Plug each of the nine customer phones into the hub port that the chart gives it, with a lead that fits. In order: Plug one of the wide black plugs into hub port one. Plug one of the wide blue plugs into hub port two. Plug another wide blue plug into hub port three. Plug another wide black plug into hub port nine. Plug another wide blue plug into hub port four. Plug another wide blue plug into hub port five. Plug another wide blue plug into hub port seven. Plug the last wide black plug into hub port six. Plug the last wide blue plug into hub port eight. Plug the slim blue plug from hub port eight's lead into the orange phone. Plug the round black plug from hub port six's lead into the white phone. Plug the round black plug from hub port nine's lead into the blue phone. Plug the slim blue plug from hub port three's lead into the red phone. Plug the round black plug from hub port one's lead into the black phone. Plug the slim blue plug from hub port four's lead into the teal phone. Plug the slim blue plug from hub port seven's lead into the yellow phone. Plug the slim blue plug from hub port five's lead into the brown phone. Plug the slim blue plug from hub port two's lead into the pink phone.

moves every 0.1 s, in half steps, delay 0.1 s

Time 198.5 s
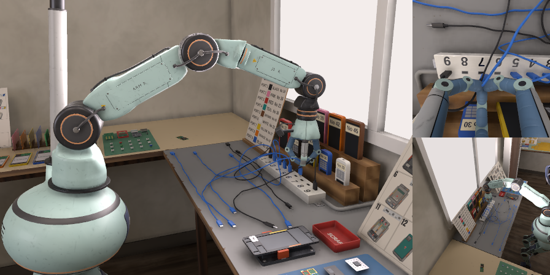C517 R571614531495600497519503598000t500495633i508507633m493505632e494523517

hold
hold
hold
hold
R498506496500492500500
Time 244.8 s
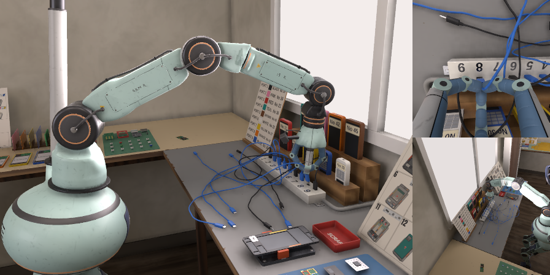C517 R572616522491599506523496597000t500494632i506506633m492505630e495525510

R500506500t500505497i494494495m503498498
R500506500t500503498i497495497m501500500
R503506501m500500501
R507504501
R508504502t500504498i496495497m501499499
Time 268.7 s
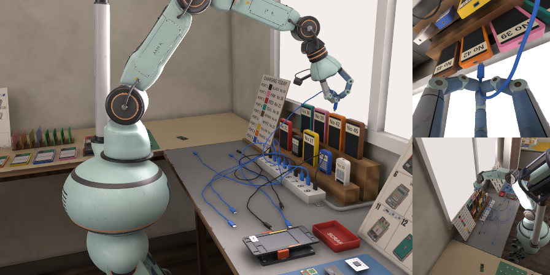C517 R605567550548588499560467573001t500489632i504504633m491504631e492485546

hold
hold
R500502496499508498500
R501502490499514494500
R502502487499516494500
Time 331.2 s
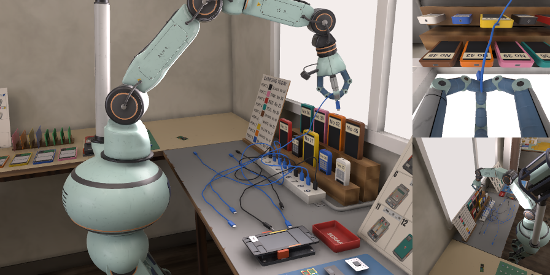C517 R603566551528595509520485597000t500493632i507505633m493504631e500490544

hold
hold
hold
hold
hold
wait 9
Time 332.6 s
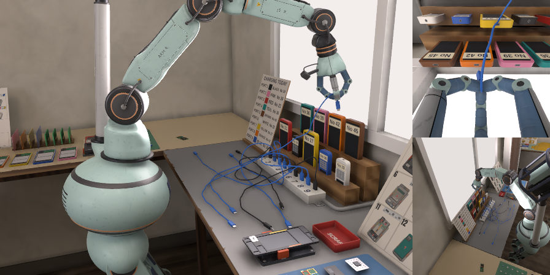C517 R603566551528595509520485597000t500493632i507505633m493504631e500490544

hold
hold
Rt500503498i496496496m503499498
R501500502500502500500t500506497i493494494m506497496
R501500502500510500500t500507496i490493492m509496494
R501500502500520500500
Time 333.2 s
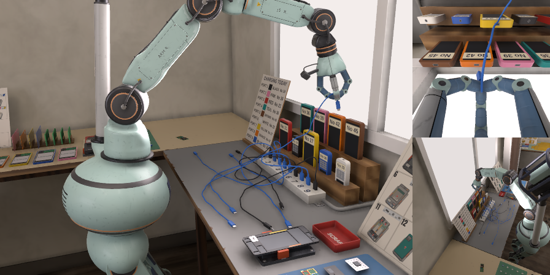C517 R603566551528595508521485597000t500493632i506505633m493504631e500491544

R499500503500530500500
R500500504498534501500t500507496m508495494
R500500504498534501500
R500500504500534500500
R499500503499534498500
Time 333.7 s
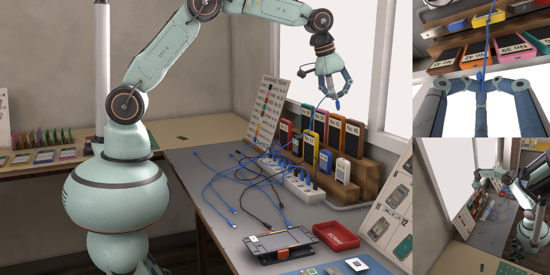C517 R603566552529596500546486588000t500493632i506505633m493504631e499490546

R499500503499534498500t500507495
R500500504500536500500
R500500504500536500500
R502500504500534500500
R501498502500534500500
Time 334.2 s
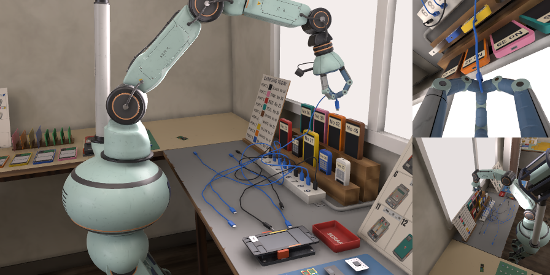C517 R603567553528596491572485568000t500493632i506505633m493504631e500491549

R499500503498536501500
R500502504498534501500
R502502504500534500500
R501500502499534498500
R499500503500530500500
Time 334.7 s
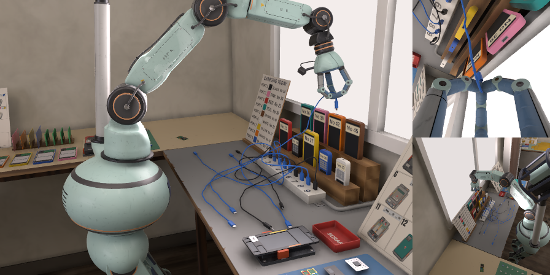C517 R603566554523596482590486540000t500493632i506505633m493504631e503495552

R499498503500526500500
R501500502
R500502500500504500500
R500500500
hold
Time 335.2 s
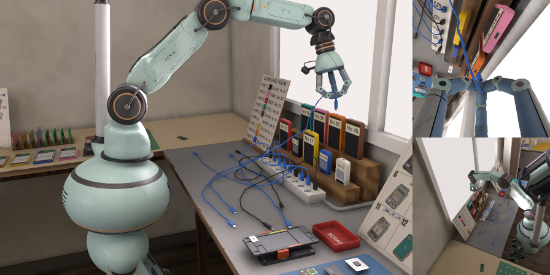C517 R603567554520596478596486523000t500494632i506505633m494504631e505497553

hold
R503500496511500503500
R502502492522500506500
R501502490527500508500t500508495i489492491m509495493
R501500490526500506500t500507496i490493492m508495494
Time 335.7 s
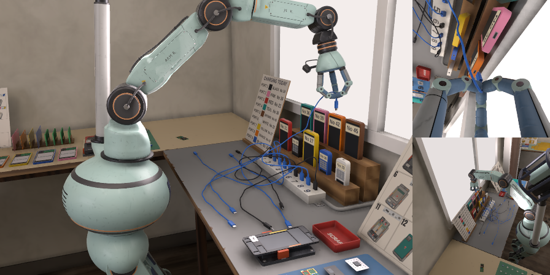C517 R603567553517597486597486522000t500494632i506505633m494504631e506498551

R502500495516500505500
hold
hold
hold
hold
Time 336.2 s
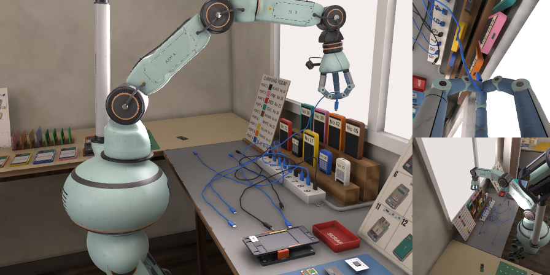C517 R603567553514599498597487520000t500494632i506505633m494504631e508499547

hold
R502502495500512500500
R501504490500524500500
R502506487500528500500
R503506489500526500500
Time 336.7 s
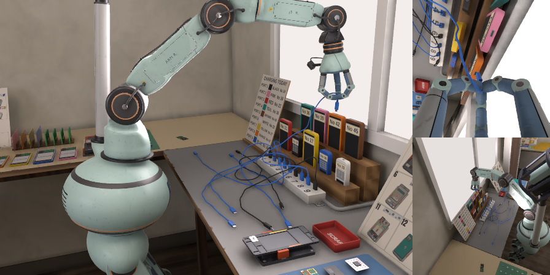C517 R603567551513599497599487511000t500494632i506505633m494504631e508500547

R502504495500516500500
R499504498
R500506500
R500508500
R500508500
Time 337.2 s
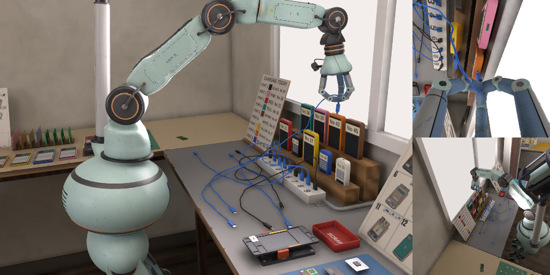C517 R604569550513599495599487499000t500494632i506505633m494504631e509501547

R500506500499500498500
R499506498500500496500t500508495i489492491m509494493
R495506496501500490500t500509494i487491489m511493491
R493506495504500486500t500510493i485489487m513492489
R493508495505500488500t500512491i484488484m515491487
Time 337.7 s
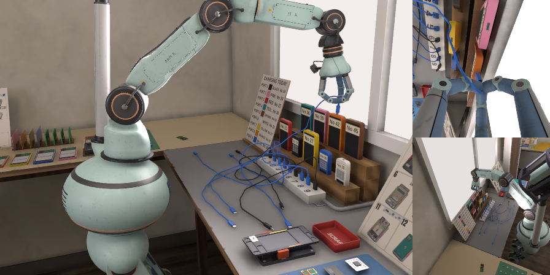C517 R604570549517598496599483499000t500494631i506506632m494504631e507498547

R498512496t500513490i482487482m517490485
R501516497t500514489i481487480m518489483
R502516499500500500500
Ri481487481
hold
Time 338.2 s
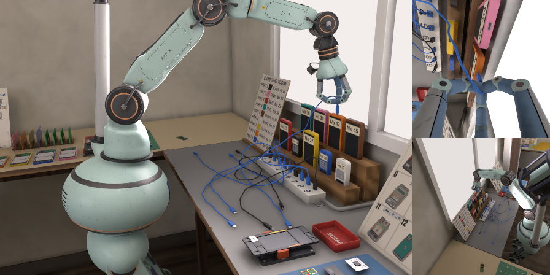C517 R603570549523597498597477498000t500495630i505505631m494504630e503494546

hold
hold
hold
hold
hold
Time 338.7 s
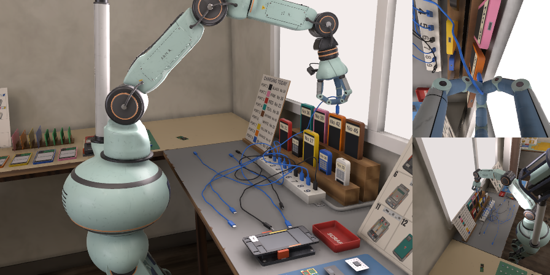C517 R603570549523597498597477498000t500495630i505505631m494504630e503494546

hold
R504512500
hold
R504514500i481487482
R503518501
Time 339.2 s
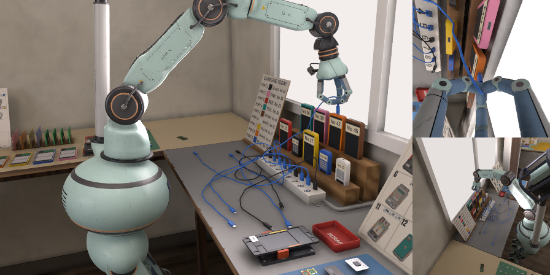C517 R603570549523597498597477498000t500495630i505505631m494504630e503494546

R502522499
R502524499
hold
hold
R503508501
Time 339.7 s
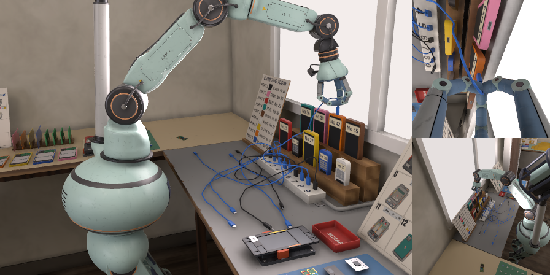C517 R603572549523597498597477498000t500495630i505505631m494504630e504494546

R503498501t500513491m518489484
R500498500t500508494i487490488m512492489
Rt500497500i499497497m501499498
R497500499t500490502i508502501m493504502
Rt500489502i509504501m491505502
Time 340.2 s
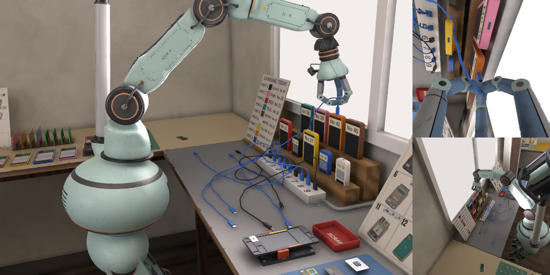C517 R603571549522597498597478498000t500493630i506505631m494503631e504494546

Rt500490503i509504501m491506502
Rt500496501i504502501m496503501
Rt500500501
R498498501t500501500m501500500
R498486501t500501500m501499500
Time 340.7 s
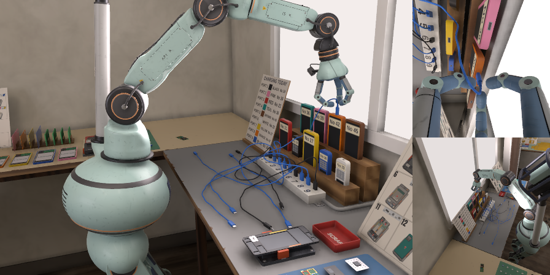C517 R603571549522597498597478498019t500483633i515508633m485509633e503494546

R496470500
R484454495
R467444490498502501500
R443450483498506501500t500501499
R424464477498508501500
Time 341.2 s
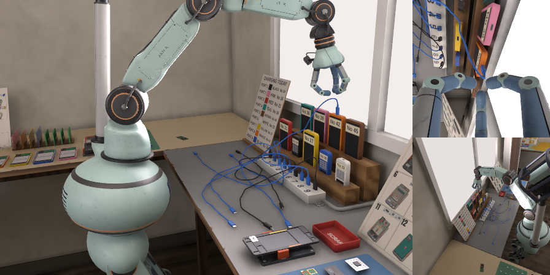C517 R598560548522597497597478497017t500483633i515508633m486508632e499490546

R411478473497510504500
R403488473496512505500
R403496473496512505500
R403500473497514506500
R403502473497514506500
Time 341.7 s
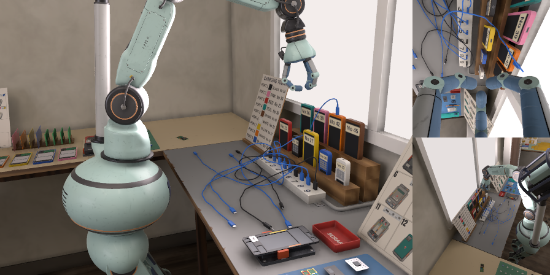C517 R572556540520598492597479488017t500484632i515508633m486508632e477476544

R408506472496514505500
R423520471494514506500
R442540472495514507500
R469564471497514506500
R487584468497514506500
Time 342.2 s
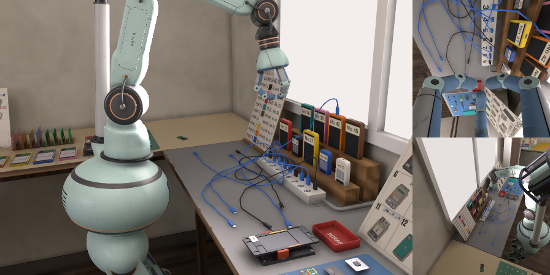C517 R552563532515598486595482476017t500484632i515508633m486508632e461470544

R497592470496514505500
R500596470496514505500
R500596470497512504500
R500598466497512504500
R499592464496514505500
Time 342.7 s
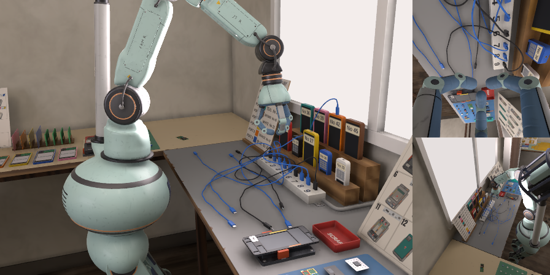C517 R551589523508598482592486464017t500484632i515508633m486508632e475474542

R501588459495514503500
R499586453496512502500
R499586448497512504500
R499580453497512504500
R500574462498510501500
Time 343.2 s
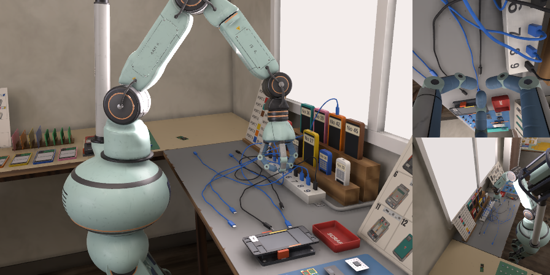C517 R551613510501598478587489453017t500484632i515508633m486508632e493485536

R499556478498506501500
R499536489
R500516496
hold
R500500500
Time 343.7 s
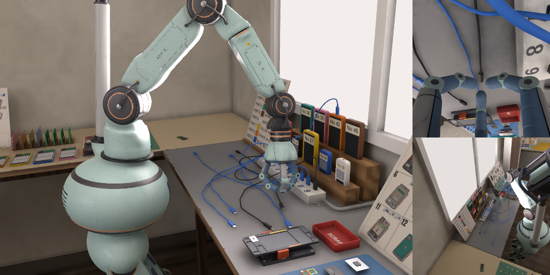C517 R550624506499597478586489449017t500484632i515508633m486508632e502493532

hold
R500502500
R501510502500498500500
R502518504500496500500
R502526504500496500500
R501530502500496500500
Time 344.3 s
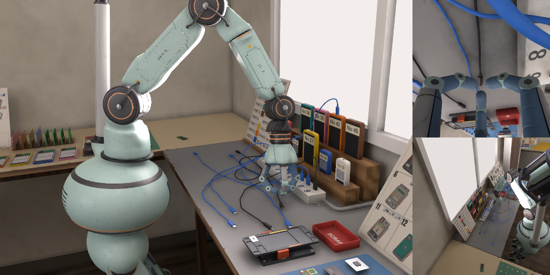C517 R551627506500597477586489451017t500484632i515508633m486508632e503494532

R501524502
R500516500
R500510500
R500506500
R503504501
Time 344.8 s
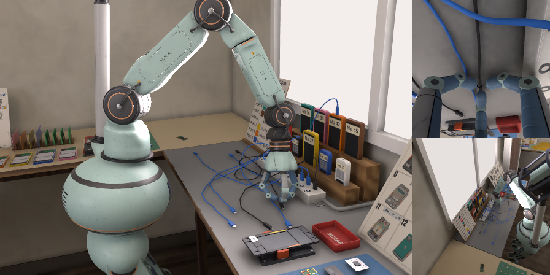C517 R551632506500597477587489452017t500484632i515508633m486508632e506497532

R507502501
R509500500
R507500501
R503504501
R500508500
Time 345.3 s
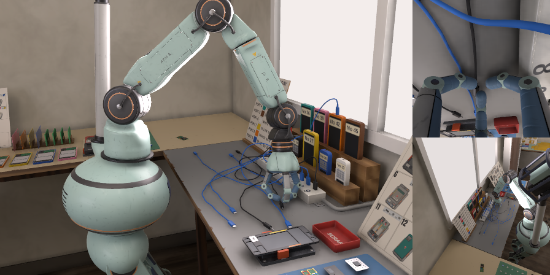C517 R552633507500597477587489452017t500484632i515508633m486508632e507498532

R500508500
R502510499
hold
hold
Rt500499501
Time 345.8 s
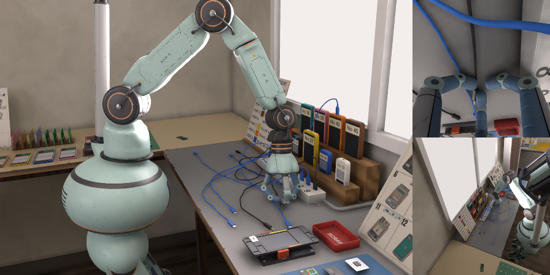C517 R552634507501598478587488452016t500484632i514508632m486508632e507499532

hold
Rt500503501i496498500m504497500
R502508499
R502510499t500503501i496498500m504497500
Rt500503501i496498500m504497500
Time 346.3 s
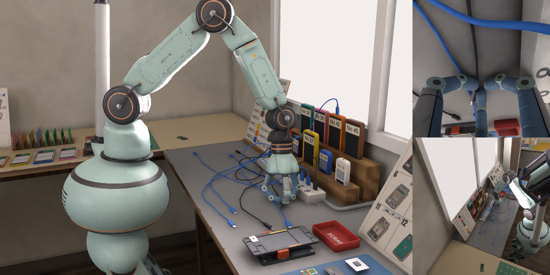C517 R552634507501598478587488452009t500487631i511506632m489507633e508499532

Rt500498501i496498500m504497500
Ri496497500m504496500
R502506499t500497502i496497501m504496500
R500504500m504497500
R500504500i496498500m505497499
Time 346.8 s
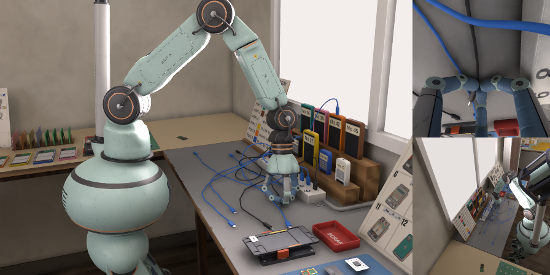C517 R553634507500597478587489452002t500487631i506503633m494504633e508499532

R500504500i495498500m506497499
R500502500
R498496501t500500501i498500498m503499497
R497488499t500503499i494498495m507497494
R500474500t500505498i492497494m509496493
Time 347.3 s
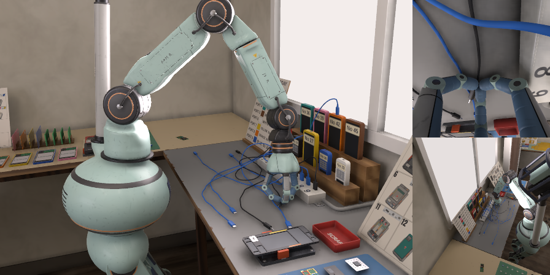C517 R552633507500597478587489452002t500486632i506502634m494502635e507499532

R500460500i491497495
R500458500t500503498i491497494m510496493
R500462500t500503498i490497494
R500478500t500504498i490497493
R500494500
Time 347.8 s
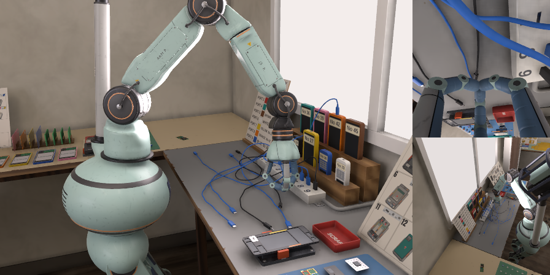C517 R553623507500597477587489452000t500489631i506500633m495501634e502493533

Rt500502499i493499495m507498495
Rt500500501i496500497m504500497
R498500501t500499500
R490508510504492500500t500500499m504499497
R479516520512484501500t500501499i496499497
R471522527517478502500t500501500m504499497
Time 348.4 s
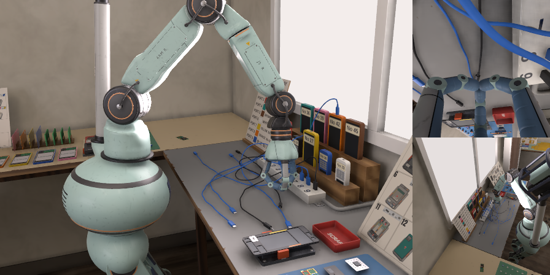C517 R551625508501598480589490456000t500488631i506501633m494501634e501492533

R470524528517476502500m503499497
R477524521513482502500i497500498
R487522514507490501500
R495524507504496500500
R498522501i497499498
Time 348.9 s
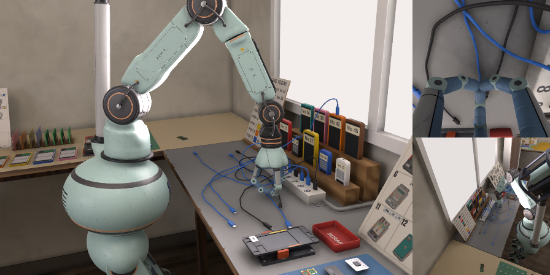C517 R545631514502600491595496469000t500488632i506501633m494501633e502493532

R494516497
R487508493t500504501i500501500m500501499
R482504492
R479500491t500504501i497499500m504499500
R482494492t500505500m504498499
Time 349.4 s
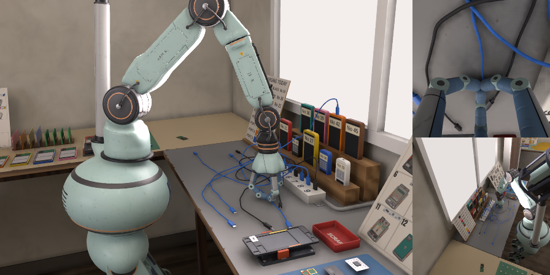C517 R542634513502600491595496469000t500491633i507503633m493503633e503494531

R487486493t500495500i507504499m494503499
R497476495498506501500t500492499i510506498m491505498
R510472493496512500500i508505498
R522476490491522500500i504503500
R530484488489532501500m499501500
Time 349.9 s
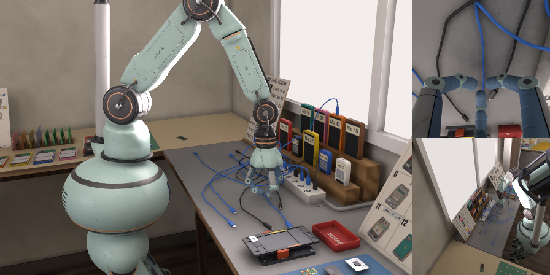C517 R542628510501599489593495463016t500484633i515508632m486507633e499491531

R534486486488534499500i499500500
R531488486488534499500
R527490488488532499500
R524490489489526501500
R515494494494516501500
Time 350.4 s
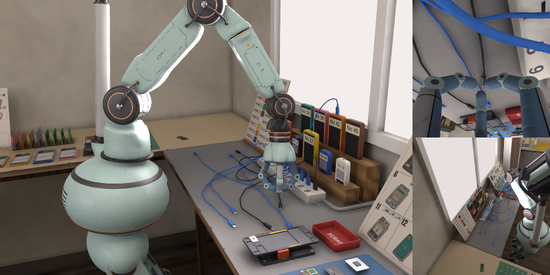C517 R550625507496598479577490437017t500483633i514508632m485508633e502493532

hold
hold
hold
R499516498500498500500
R498534496500496500500
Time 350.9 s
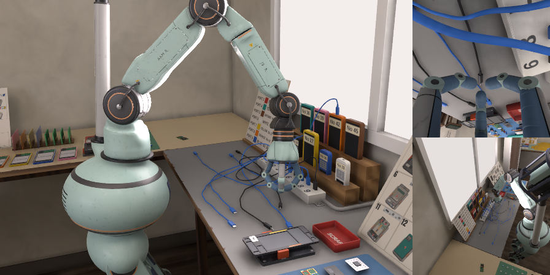C517 R551625506495597478574489434017t500484633i514508632m485508633e503494533

R500540496500496500500
R498538496
R499528498
R500518500
hold
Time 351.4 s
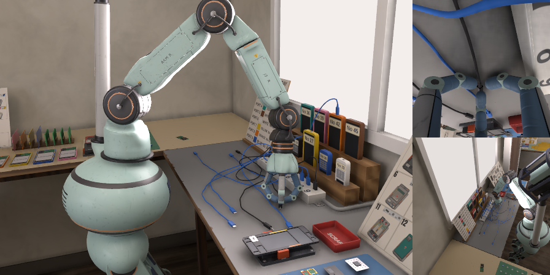C517 R551633505495597478575489435016t500484633i514508632m486507631e508499531

Rm500501503
hold
Rm500501504
Rt500505500i496498501m502500504
R500510500i496498500m502500503
R500514500t500505500i496498500m503499502
Rt500505500i495497500
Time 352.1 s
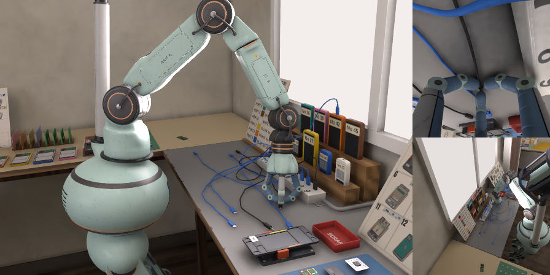C517 R550634505495597477575489435011t500488633i511506633m486507630e508499531

Rt500499500
R501510502i495497500
Ri495497500m497502504
R501508502i497499500
Rt500503499i498499497m499501503
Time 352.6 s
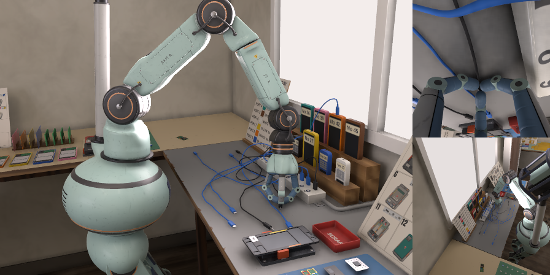C517 R551634505495597477575489435006t500487633i505503634m488506629e508500531

R498506501t500504498i496497496m502500502
Rt500504498m502500501
R500504500i496497496m503499501
R500502500t500504498i495496496
R500496500t500505497i494496495m503499501
R500486500i493495494m503499500
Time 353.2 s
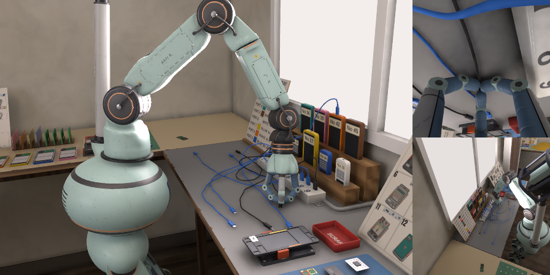C517 R551634506495597478575489435003t500489632i505504633m490505628e508500531

R500472500i494495495m502499501
R500460500t500504498i495495496m500500501
R497456499
R500460500m501500500
R500478500
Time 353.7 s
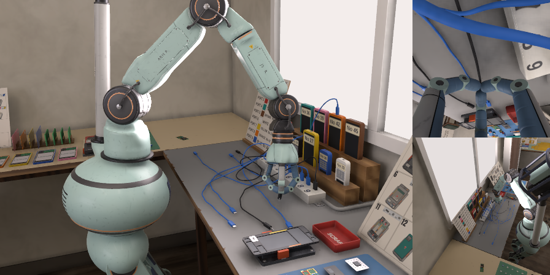C517 R550625506495597478575489435002t500490632i505505633m491505629e503495532

R500494500
hold
hold
R500486500502494499500
R502472499504486500500
R504464500505476502500
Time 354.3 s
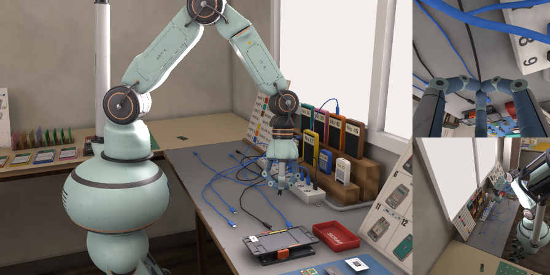C517 R550622506496597478577489437002t500490632i505505633m491505629e501492532

R507464501508468502500
R510470501509464504500
R512478501509464504500t500505497i494494494
R513484500507464505500i493494494m502499499
R513484502507464505500t500504498i494495495m501500500
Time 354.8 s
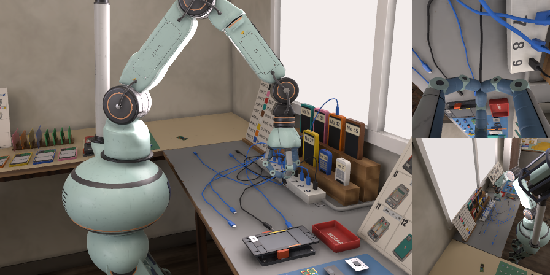C517 R553613506499599484592495461002t500490632i505505633m491505629e496488532

R513484502509464504500
R513484502509464504500
R513484500509464504500
R513484500509464504500
R514484501509464504500
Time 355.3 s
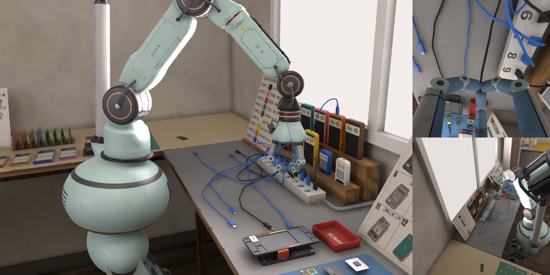C517 R556609506499600491600500494002t500490633i504505634m491505630e495487530

R513484502507464505500
R513482502507464505500
R514482501509464504500
R513484500509464504500
R513484500507464505500
